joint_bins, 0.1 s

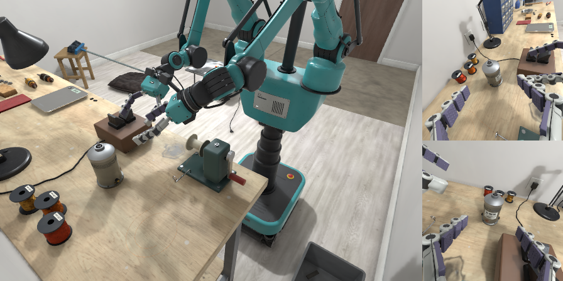R joints 11 39 158 27 32 151, 699 -244 1041, 88 8 -47, 7 -100 -3, 106. L joints -10 48 125 47 56 116, 766 -111 1097, 44 -70 -57, -85 -52 -2, 105. Torso joints 247. Camera 1117 377 1514, -63 -45 -63, -59 81 1

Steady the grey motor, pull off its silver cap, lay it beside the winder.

124 140 126 119 124 138 224 125 143 116 128 132 127 231 128
